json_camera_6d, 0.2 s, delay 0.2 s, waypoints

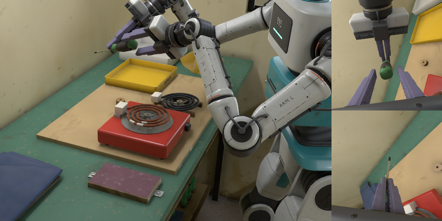R -172 -202 1378, -74 67 8, 59 57 57, 5. L -97 -197 1298, -70 3 71, 60 56 57, 55. Base. Camera 714, 4 -89 -46
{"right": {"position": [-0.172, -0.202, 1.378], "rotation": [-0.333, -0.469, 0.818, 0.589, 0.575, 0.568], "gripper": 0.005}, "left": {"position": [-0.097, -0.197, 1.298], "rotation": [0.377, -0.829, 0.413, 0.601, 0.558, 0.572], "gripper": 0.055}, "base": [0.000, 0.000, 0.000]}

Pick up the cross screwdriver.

{"right": {"position": [-0.172, -0.201, 1.378], "rotation": [-0.335, -0.471, 0.816, 0.589, 0.571, 0.571], "gripper": 0.000}, "left": {"position": [-0.121, -0.197, 1.320], "rotation": [0.378, -0.829, 0.413, 0.598, 0.559, 0.574], "gripper": 0.055}, "base": [0.000, 0.000, 0.000]}
